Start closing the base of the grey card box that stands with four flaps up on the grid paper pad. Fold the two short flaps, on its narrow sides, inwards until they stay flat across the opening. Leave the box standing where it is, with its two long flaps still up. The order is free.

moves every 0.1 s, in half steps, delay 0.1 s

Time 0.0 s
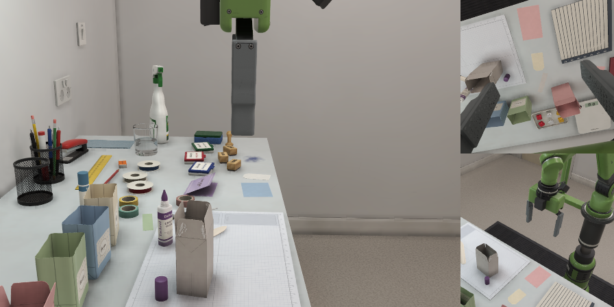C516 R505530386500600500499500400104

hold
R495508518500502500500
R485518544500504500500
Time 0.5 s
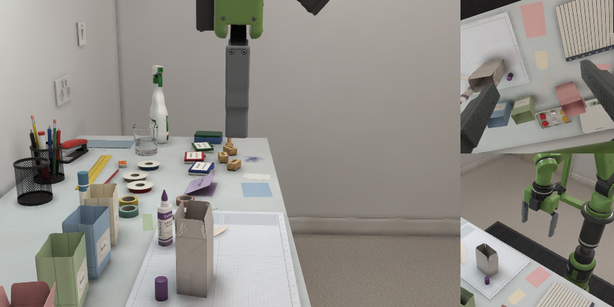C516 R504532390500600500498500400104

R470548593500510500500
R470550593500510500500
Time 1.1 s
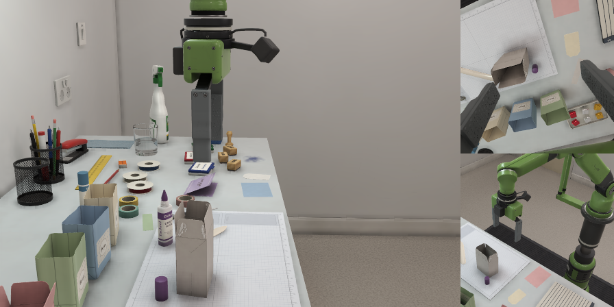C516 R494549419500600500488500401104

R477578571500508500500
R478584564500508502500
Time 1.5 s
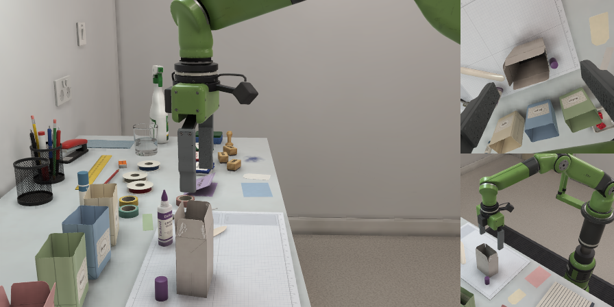C516 R490566434500600499481499402104

R493546519
R497522510
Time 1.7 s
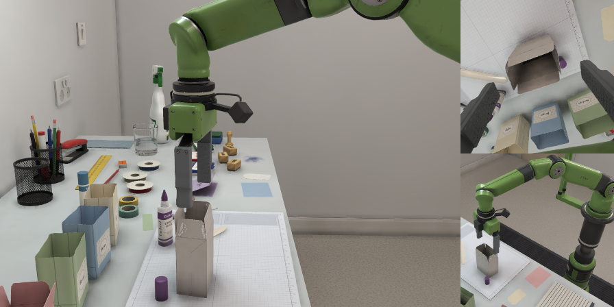C516 R489572437501600500479500402104

hold
hold
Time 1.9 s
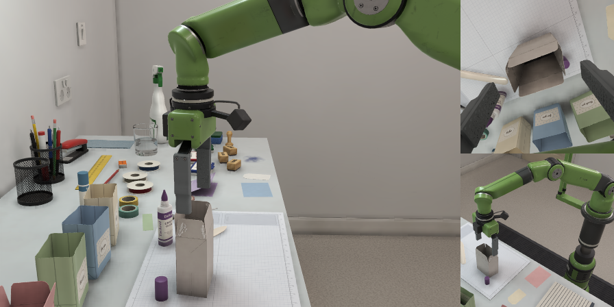C516 R488574437501600500479500402104

R500504500
R500530500
R500554502500502500479
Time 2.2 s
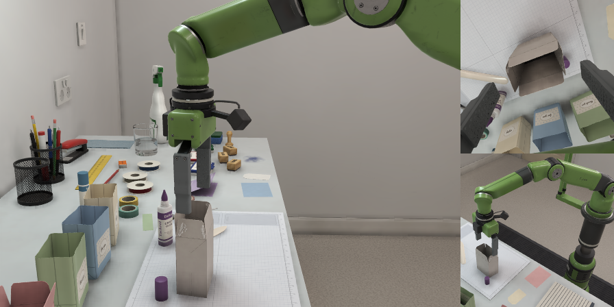C516 R488574437500600500479500402104

R500546502
R500522502500500502460
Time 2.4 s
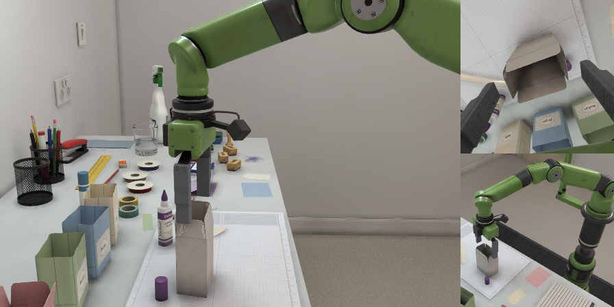C516 R488579437501600500478500402104

R498508502500500502460
R500508500500500500460
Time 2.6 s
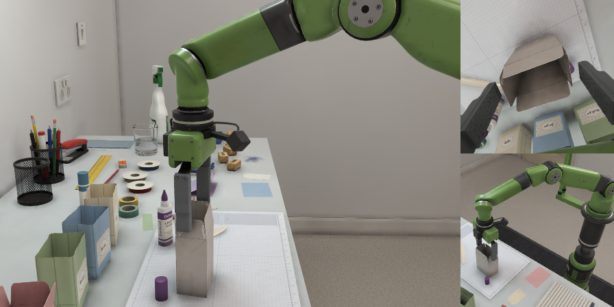C516 R488582438500600500478500402093

R500512500500500500462
R500514500500500500461
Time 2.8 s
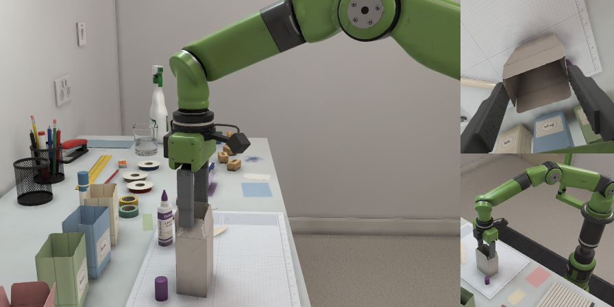C516 R488583438500600500478500402065

R500514500
R500512500
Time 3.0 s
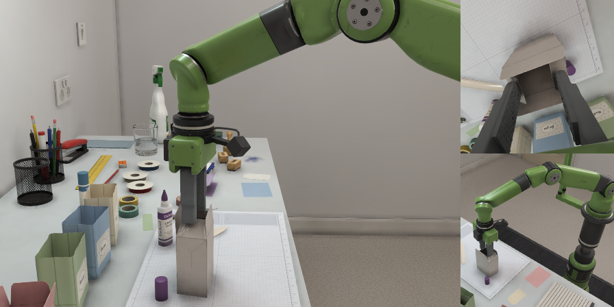C516 R488584438500600500478500402037

R500508500
hold
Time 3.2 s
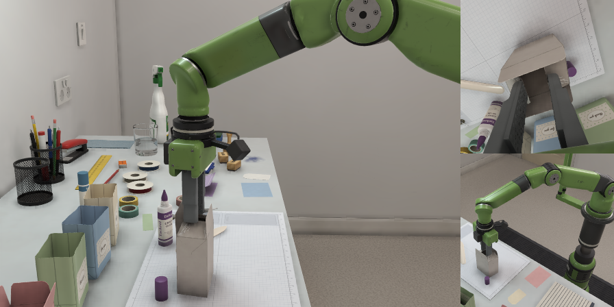C516 R488585438500600500478500402026

hold
R500500500500500500493
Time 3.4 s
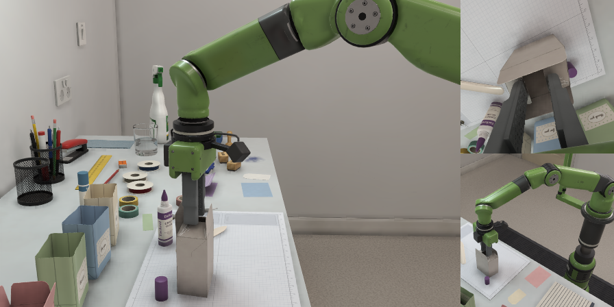C516 R488586438500600500478500402026

R500500500500500500495
R500500500500500500493
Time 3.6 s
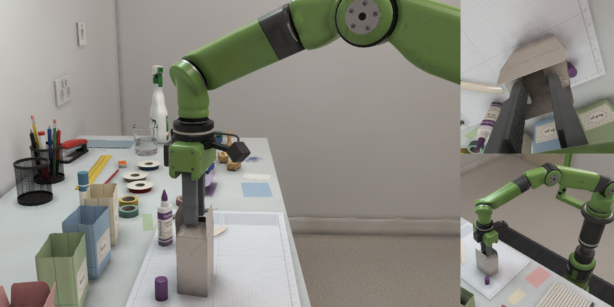C516 R488586438500600500478500402026

hold
hold
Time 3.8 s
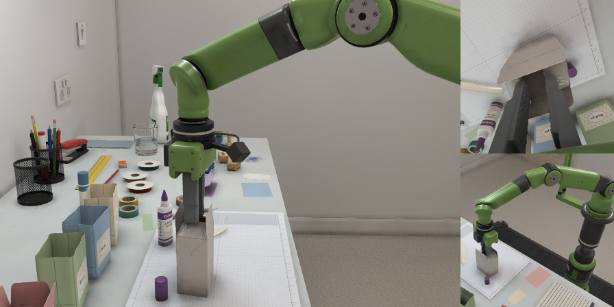C516 R488586438500600500478500402019

hold
R500506500
R500516500
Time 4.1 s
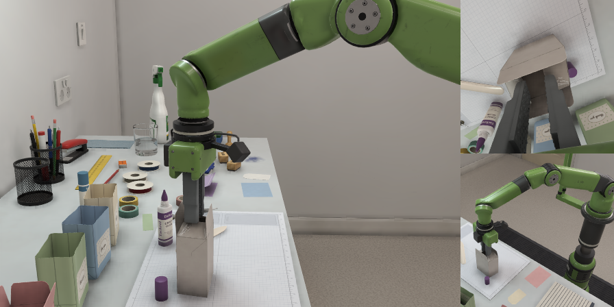C516 R488586438500600500478500402019

R500524498500500500503
R500524500
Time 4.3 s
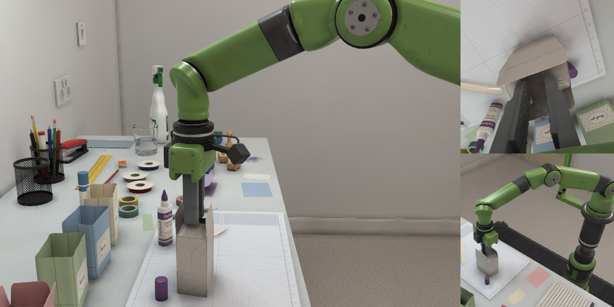C516 R488587438500600500478500402019

R500520500
R500512500
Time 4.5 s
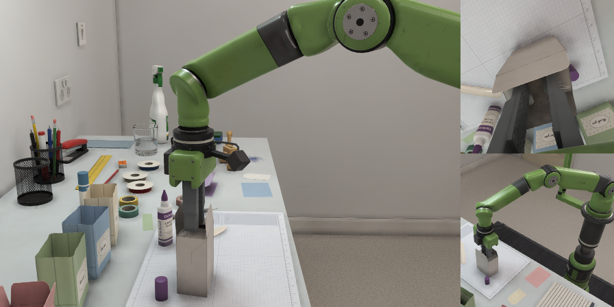C516 R488589438500600500478500402022

R500506500
hold
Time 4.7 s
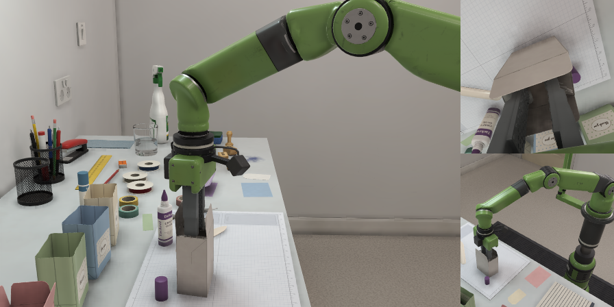C516 R488591438500600500478500402022

hold
hold
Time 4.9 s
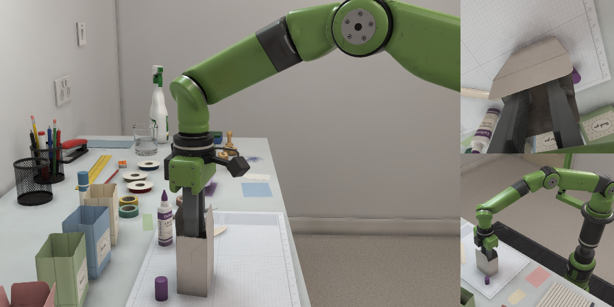C516 R488592438500600500478500402022

R500476500
R500450500500500500540
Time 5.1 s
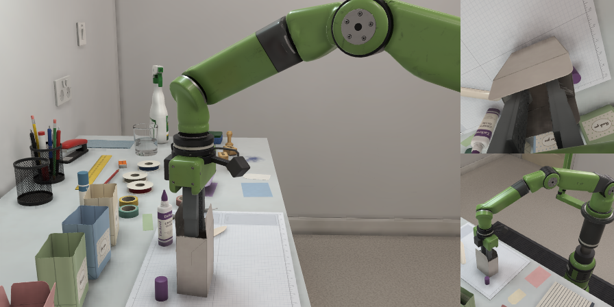C516 R488592438500600500478500402022

R502420500500500500540
R506406499500500500540
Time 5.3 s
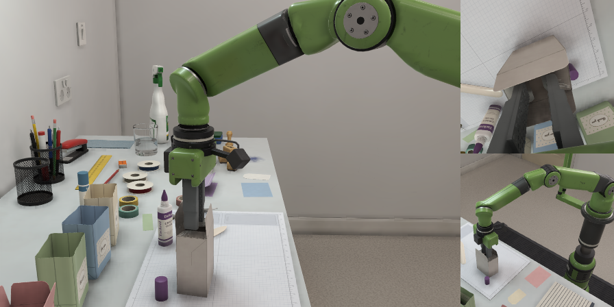C516 R488589438500600500478500402022

R519398497500500500540
R533406493500500498540
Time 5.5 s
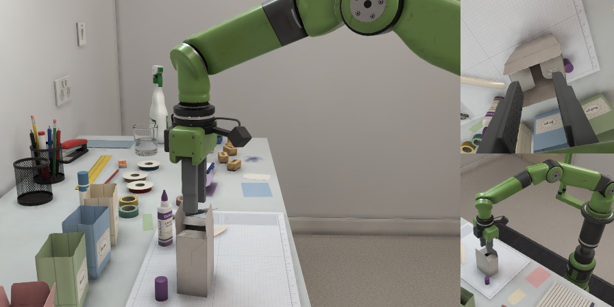C516 R488577438500600500478500402042

R544422490500500500540
R544440488500500500538
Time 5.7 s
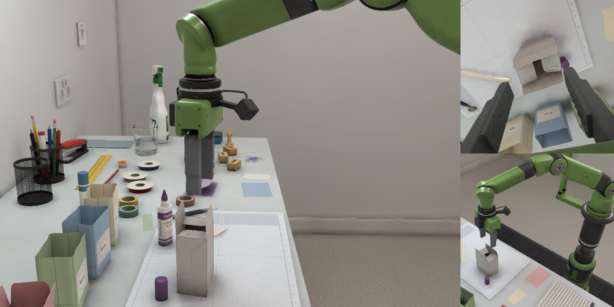C516 R492567437500600500478500402066

R529468492
hold
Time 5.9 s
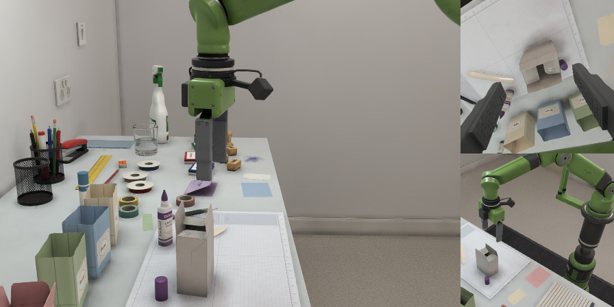C516 R496561436499600500478500402091

hold
hold
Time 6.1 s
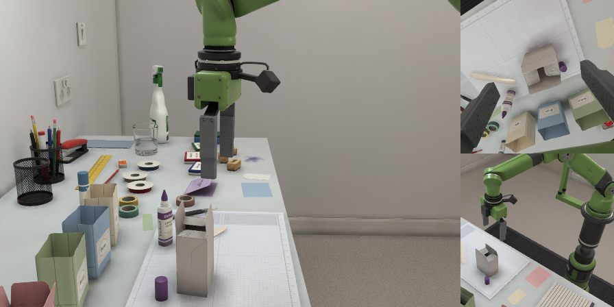C516 R498559435500600500478500402104

R500500500
hold
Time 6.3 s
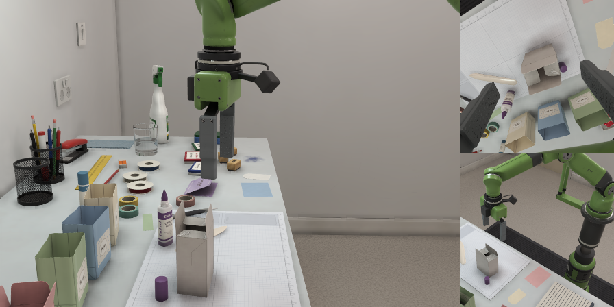C516 R498559436500600500478500402104

hold
hold
